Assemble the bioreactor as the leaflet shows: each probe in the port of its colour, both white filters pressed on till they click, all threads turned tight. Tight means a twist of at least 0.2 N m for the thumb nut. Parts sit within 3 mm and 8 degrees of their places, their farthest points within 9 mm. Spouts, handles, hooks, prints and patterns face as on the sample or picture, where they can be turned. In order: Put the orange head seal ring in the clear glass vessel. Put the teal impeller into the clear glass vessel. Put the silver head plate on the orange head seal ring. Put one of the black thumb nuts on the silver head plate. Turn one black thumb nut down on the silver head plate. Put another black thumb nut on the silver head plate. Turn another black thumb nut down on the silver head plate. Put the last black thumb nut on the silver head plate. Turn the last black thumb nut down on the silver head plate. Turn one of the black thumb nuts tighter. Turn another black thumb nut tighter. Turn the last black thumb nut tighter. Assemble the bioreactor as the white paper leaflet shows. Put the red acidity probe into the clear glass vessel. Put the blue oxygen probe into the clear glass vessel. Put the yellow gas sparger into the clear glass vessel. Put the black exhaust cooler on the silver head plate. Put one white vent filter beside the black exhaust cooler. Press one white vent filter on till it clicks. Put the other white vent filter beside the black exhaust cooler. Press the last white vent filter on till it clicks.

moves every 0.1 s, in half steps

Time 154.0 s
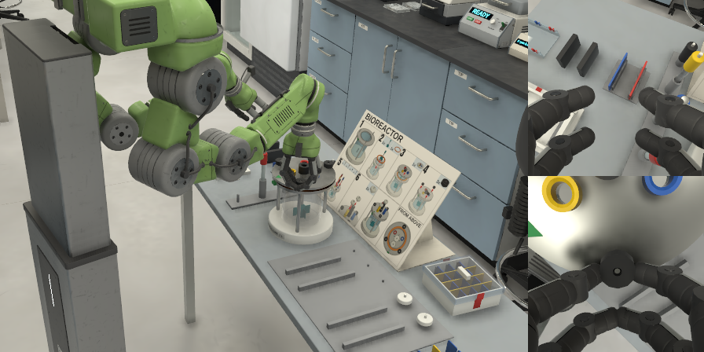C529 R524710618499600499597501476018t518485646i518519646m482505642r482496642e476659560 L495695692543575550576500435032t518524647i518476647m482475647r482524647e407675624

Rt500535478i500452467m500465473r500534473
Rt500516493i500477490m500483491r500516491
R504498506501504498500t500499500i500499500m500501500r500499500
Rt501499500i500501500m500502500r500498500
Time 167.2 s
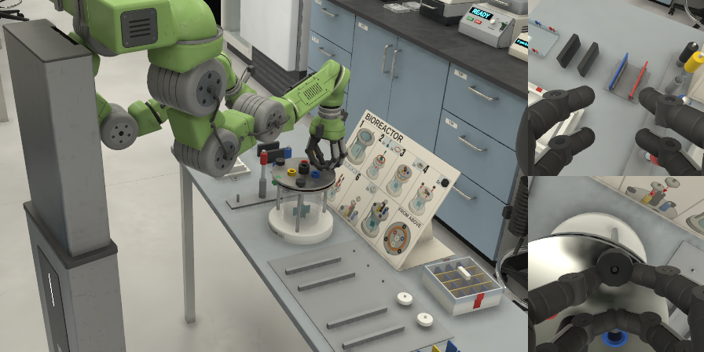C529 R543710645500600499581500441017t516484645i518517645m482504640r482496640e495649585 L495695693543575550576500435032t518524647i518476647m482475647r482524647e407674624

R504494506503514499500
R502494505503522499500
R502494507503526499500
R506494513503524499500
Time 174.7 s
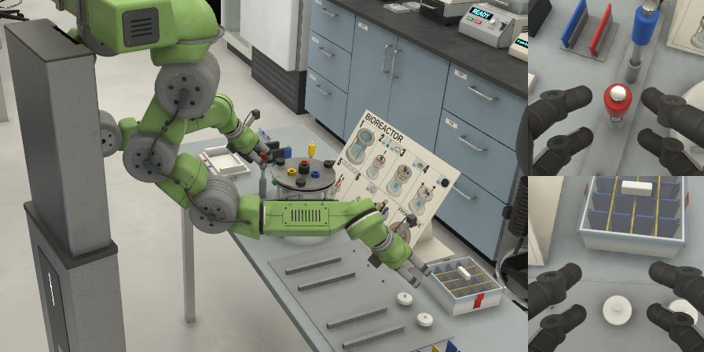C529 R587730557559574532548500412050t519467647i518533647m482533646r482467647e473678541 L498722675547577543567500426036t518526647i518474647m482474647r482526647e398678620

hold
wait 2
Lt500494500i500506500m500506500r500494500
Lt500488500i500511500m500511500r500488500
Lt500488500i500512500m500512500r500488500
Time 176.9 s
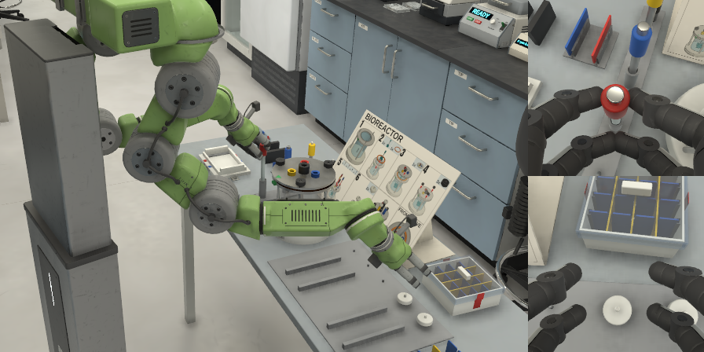C529 R587730558559574532548500412050t519467647i518533647m482533646r482467647e473678541 L498713675547577543567500426013t518514645i518485645m482495641r482504641e398676620

L501410498497508501500
L508412496499516502500
L515420493499528504500
L520430490499534504500
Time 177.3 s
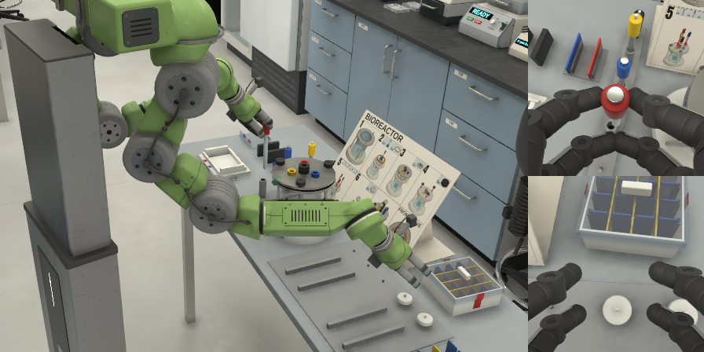C529 R587730557559574532548500412050t519467647i518533647m482533646r482467647e473678541 L500696674551578536558500418013t518514645i518485645m482495641r482504641e402672622

L522436491499538502500
L522438491500538500500
L520438490498538499500
Re500498500 L524442487499536497500e538488524
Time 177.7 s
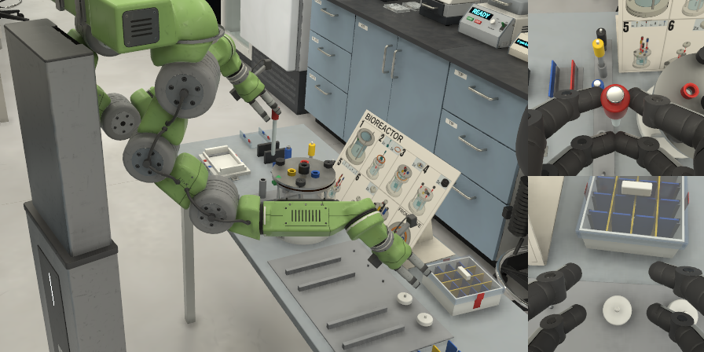C529 R587730558559574532548500412050t519467647i518533647m482533646r482467647e473678541 L506682671558579521533500406013t518514645i518485645m482495641r482504641e409667625

L527446484501536498500e541494527
L538456477501536498500e544490526
L549470468501538498500e545486524
L556484460499536497500e545488522
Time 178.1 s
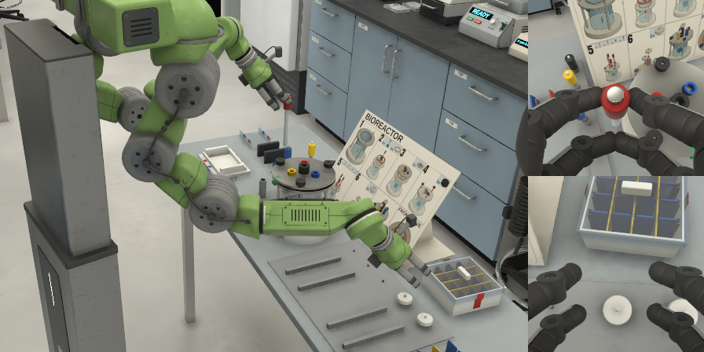C529 R587730558559574532548500412050t519467647i518533647m482533646r482467647e473678541 L514673666562578505507501400013t518514645i518485645m482495641r482504641e418665630

L557496458499530497500e543492517
L547502463500524500500e536494512
L533502471500518500500
L519500483499510497500
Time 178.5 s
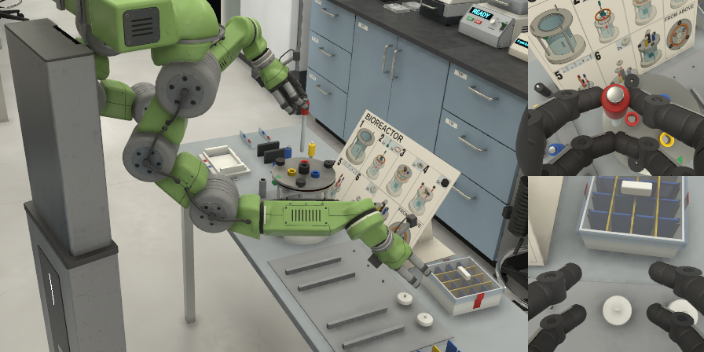C529 R587730557559574532548500412050t519467647i518533647m482533646r482467647e473678541 L525673658562578493488500401013t518514645i518485645m482495641r482504641e426663633

L506500494499504497500
hold
hold
hold
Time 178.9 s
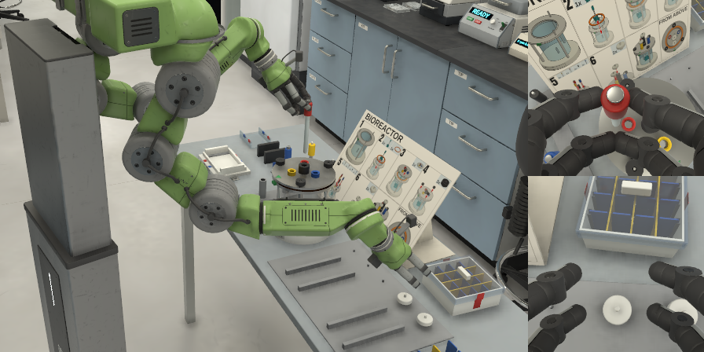C529 R586730557559574532548500412050t519467647i518533647m482533646r482467647e473678541 L526673657563578491486500401013t518514645i518485645m482495641r482504641e427664633

Re502488501 L498502487e492494493
L496508473502500501500e487496487
L495510471504500501500e488502485
L496514475e491508490
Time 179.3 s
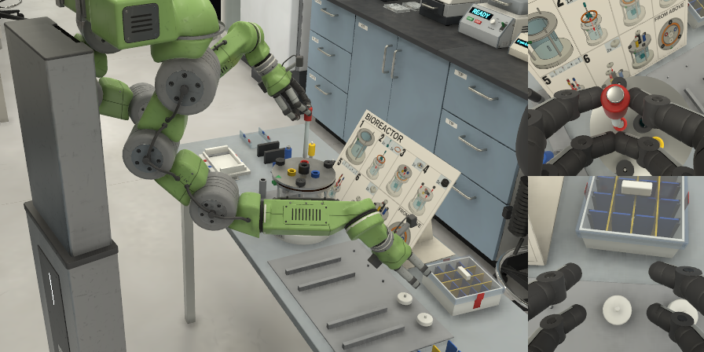C529 R587730557559574532548500412050t519467647i518533647m482533646r482467647e473676541 L526675652562578493486501401013t518514645i518485645m482495641r482504641e425663631

L496512486e494506494
Re500498500 L498516495e497510497
L498516499
L497514501500500500500
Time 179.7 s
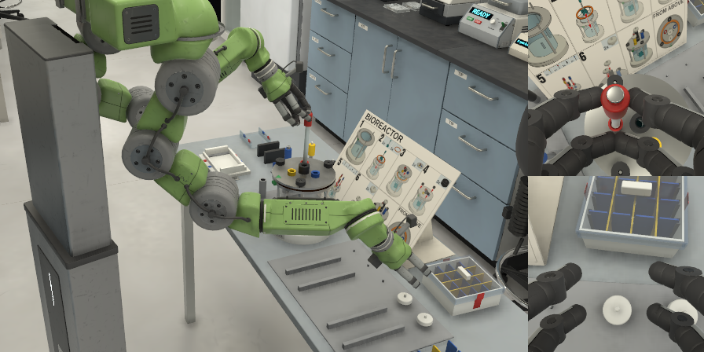C529 R587730557559574532548500412050t519467647i518533647m482533646r482467647e473676541 L526679651562578493486501401013t518514645i518485645m482495641r482504641e424665630

L496510501
hold
hold
hold
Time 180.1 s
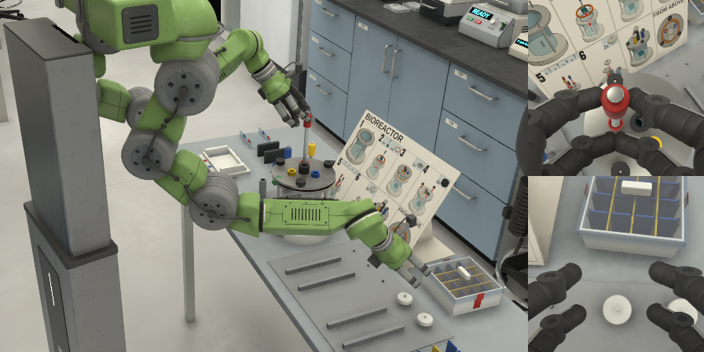C529 R586730557559574532548500412050t519467647i518533647m482533646r482467647e473676541 L526679651562578493486502401013t519514645i518485645m482495641r482504641e423666630

L499520502
L500540500
L496562501
L496578501
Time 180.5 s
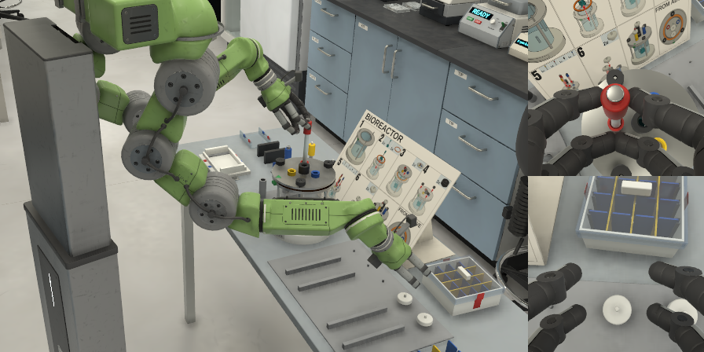C529 R586730557559574532548500412050t519467647i518533647m482533646r482467647e473676541 L526686651563577493486502401013t519514645i518485645m482495641r482504641e422668630

L496586501
L496586501
L496578501
L496566499
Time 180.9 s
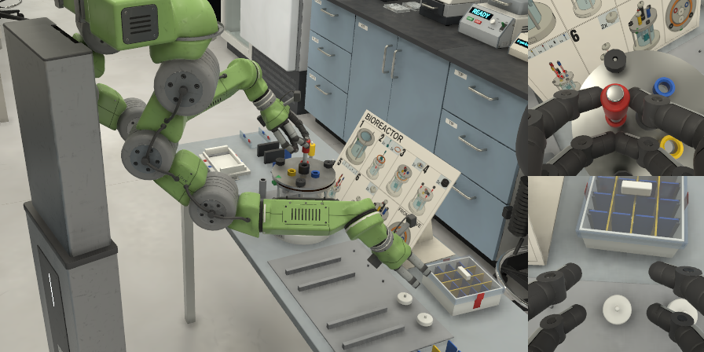C529 R586730557559574532548500412050t519467647i518533647m482533646r482467647e473676541 L526700651563577493486502401013t519514645i518485645m482495641r482504641e418672628

L496552499
L496544499
L496538501
L496534501
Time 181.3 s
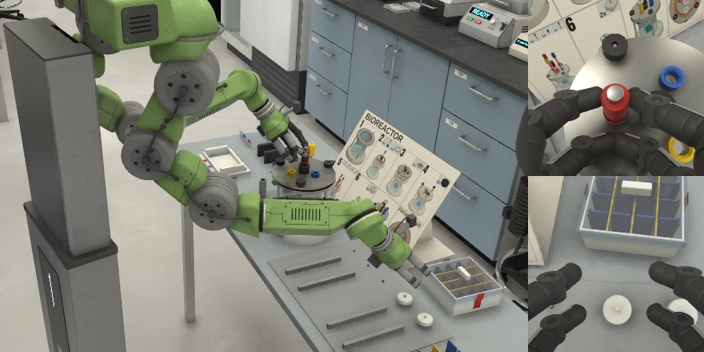C529 R586730557559574532548500412050t519467647i518533647m482533646r482467647e473676541 L526706651563577493486502401013t519514645i518485645m482495641r482504641e417674628

L496526499
L496520499
hold
hold
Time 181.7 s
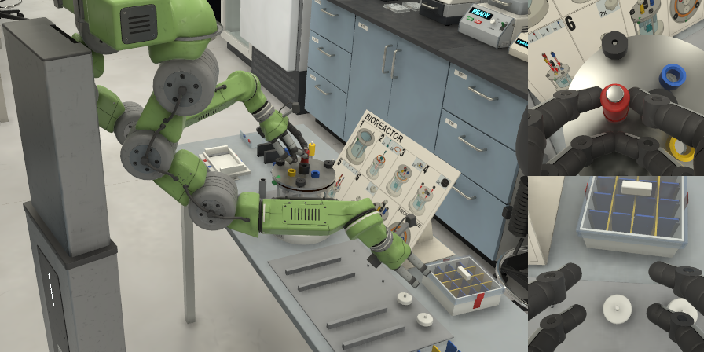C529 R586730557559574532548500412050t519467647i518533647m482533646r482467647e473676541 L526707651564577493487502401013t519513645i518485645m482495641r482504641e417675628

L498512499t500482492i500528486m500520489r500480489
L498504499t500499500i500501500m500501500r500499500
L498500499t500501500i500499500m500499500r500501500
L498496499t500501500i500499500
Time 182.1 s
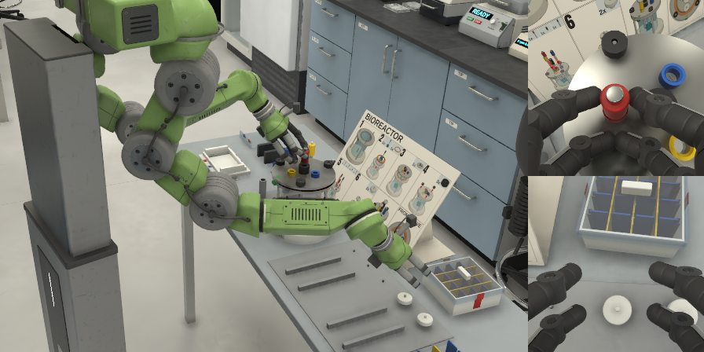C529 R587730557559574532548500412050t519467647i518533647m482533646r482467647e473676541 L526707651562578493486502401017t519516646i518482646m482493642r482507642e417675628

L498494499t500502499i500499499m500499499r500501499
L498490499t500502500i500499500m500498500r500501500
L496478499t500505500i500496500m500491502r500509502
L496464501t500505501m500489503r500512503
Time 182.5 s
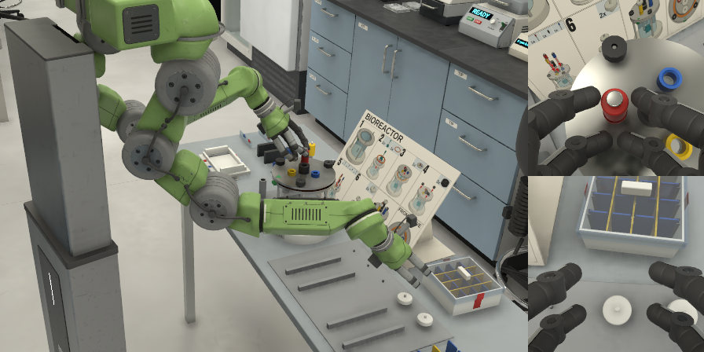C529 R587730557559574532548500412050t519467647i518533647m482533646r482467647e473676541 L526703651562578493486502401024t519520645i518480646m482488643r482511643e418674628

L496444505500498500500i500497501m500489504r500512504
L495432515499492502500m500493503
L488446536499480502500m500495502r500504502
L480472557499470502500r500503501
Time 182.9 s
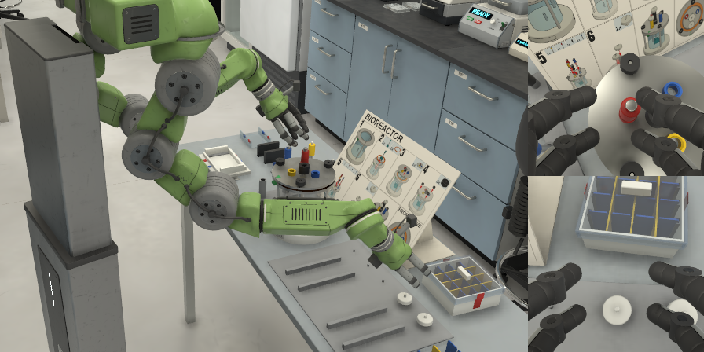C529 R587730557559574532548500412050t519467647i518533647m482533646r482467647e473676541 L524692657562579499496501400028t519522646i518477647m482479646r482521647e419670629

L478490569499464502500r500502500
L478496569500462500500
L477508566500462500500
L479518561501464498500
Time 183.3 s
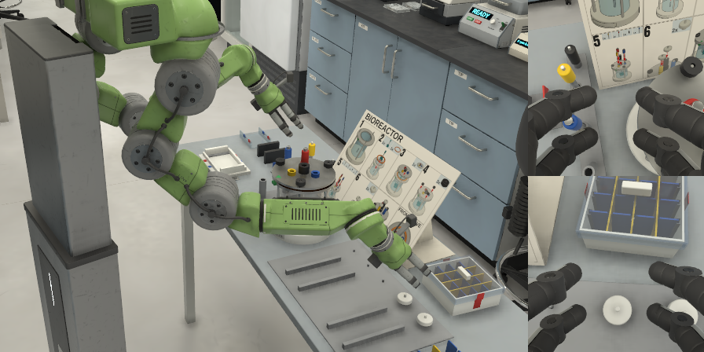C529 R587730557559574532548500412050t519467647i518533647m482533646r482467647e473676541 L520693672559579514523500403028t519522646i518477647m482478647r482522646e418669629

L482528553503464499500
L484536545503464497500
L488542536501468496500
L490540528502474494500
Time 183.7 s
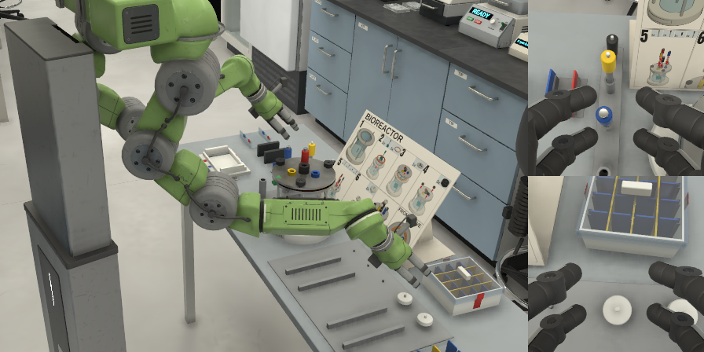C529 R587730557559574532548500412050t519467647i518533647m482533646r482467647e473676541 L517701681556578529546500411028t519522646i518477647m482478647r482522646e417672629

L493532519501480496500
L494522511501486496500
Re500498500 L496510505e498512499
hold
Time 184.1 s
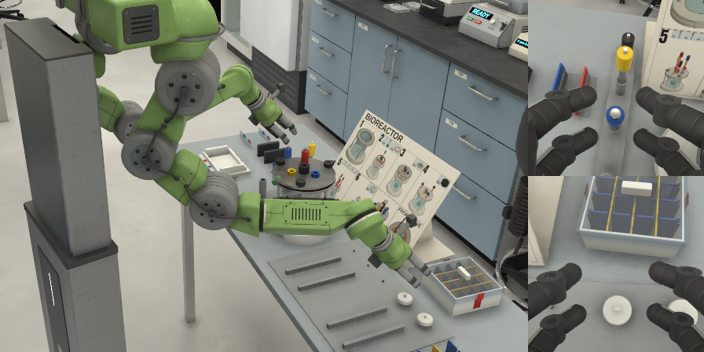C529 R586730557559574532548500412050t519467647i518533647m482533646r482467647e473676541 L517705684555576534553500415028t519522646i518477647m482478647r482522646e415674628

hold
hold
L498514499t500504501i500497500m500496500r500503500
L498530499500498500500r500504500
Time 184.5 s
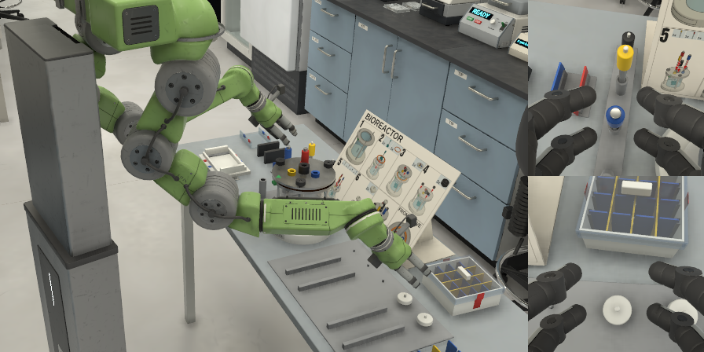C529 R587730557559574532548500412050t519467647i518533647m482533646r482467647e473676541 L517707684555576534553500415032t519524647i518476647m482476647r482524647e415675628

L496544499i500497500r500503500
L496548499500500500500
L496550501
L497544501500500500500
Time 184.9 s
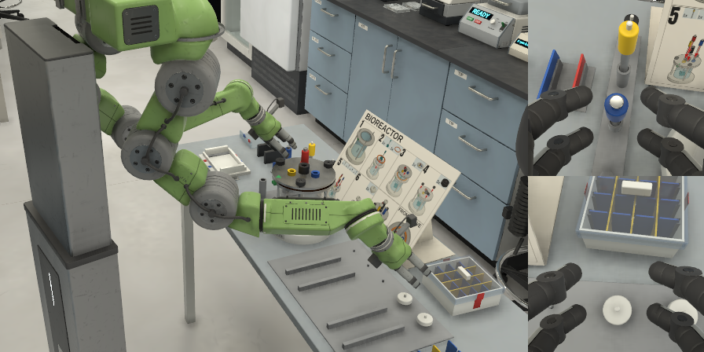C529 R587730557559574532548500412050t519467647i518533647m482533646r482467647e473676541 L516717684554577534553500415035t519526647i518474647m482474647r482526647e414677627

L498538499
L498530499
L498516499
hold
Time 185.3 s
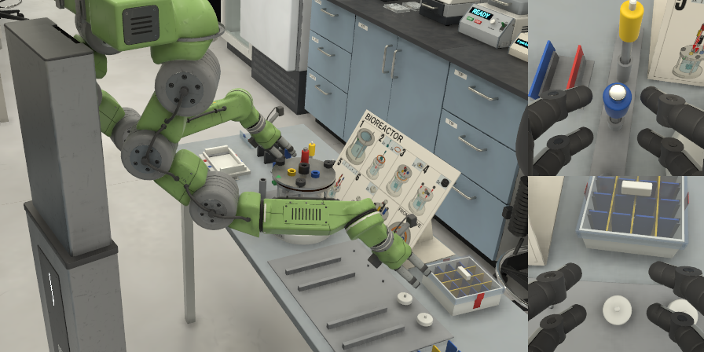C529 R587730557559574532548500412050t519467647i518533647m482533646r482467647e473676541 L516722683554577534554500416036t519526647i518474647m482474647r482526647e414679627

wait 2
L496498499t500493500i500506500m500506500r500495500
Lt500488500i500512500m500511500r500489500
Lt500488500i500512500m500512500r500488500
Lt499494500i500506500m500505500r500495500
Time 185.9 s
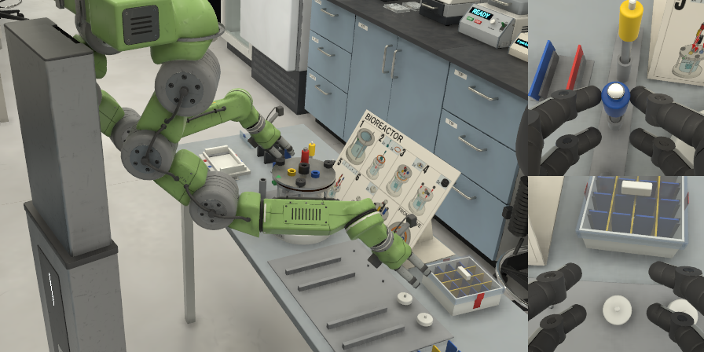C529 R587730557559574532548500412050t519467647i518533647m482533646r482467647e473676541 L516722683554577534554500416018t519516647i518482647m482483647r482517647e414679627

Lt499499499i500500499m500505500r500495500
Lt500485493i500521490m500518492r500482492
Lt500473486i500538479m500533481r500467481
L498496499t500468482i500544472m500536475r500464475
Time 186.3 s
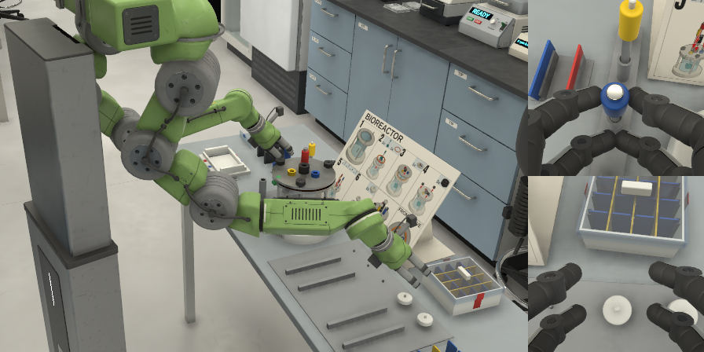C529 R587730557559574532548500412050t519467647i518533647m482533646r482467647e473676541 L516722683554577534554500416014t518514646i518483646m482495643r482505643e414679627

L496482499t500470483i500542474m500529480r500471480
L496464499i500541475m500527482r500473482
L498444499t500472484i500540476m500526483r500474483
L500428500t500473485i500539477m500525484r500475484
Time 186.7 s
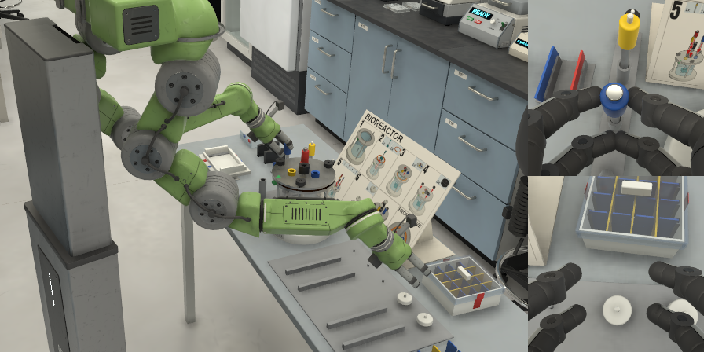C529 R587730557559574532548500412050t519467647i518533647m482533646r482467647e473676541 L516716683554577534553500416014t518513646i518484646m482495642r482505642e414677627

L501418498i500539478
L502414494t500473486i500538478r500476485
L508410484
L515408474
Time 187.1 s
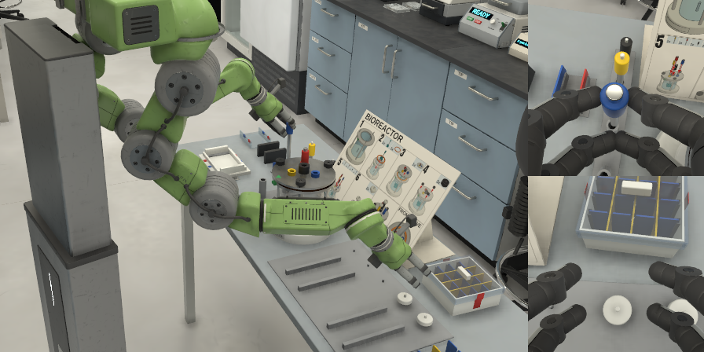C529 R587730558559574532548500412050t519467647i518533647m482533646r482467647e473676541 L517698682554577534554500416014t518513646i518483646m482495642r482505642e417673628

L522406467t500474486i499538479m500524485
L526408462
L528414455
L532426445
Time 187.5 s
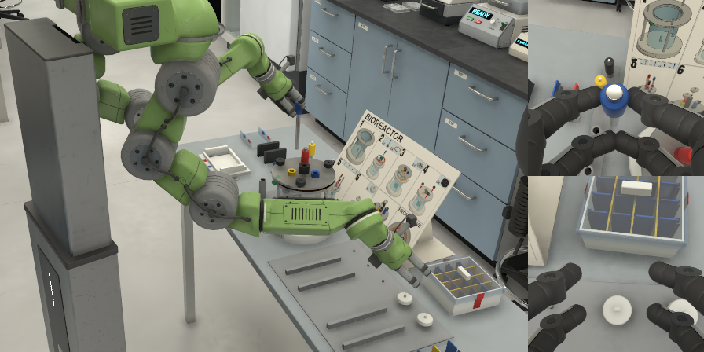C529 R587730557559574532548500412050t519467647i518533647m482533646r482467647e473676541 L523679674554577535554500416014t518513646i518483646m482495642r482505642e424666629

L537450430t500475487i499537479m500523486r500477486
L539474416i499537479
L539492410i499537479
L533498410i499537479
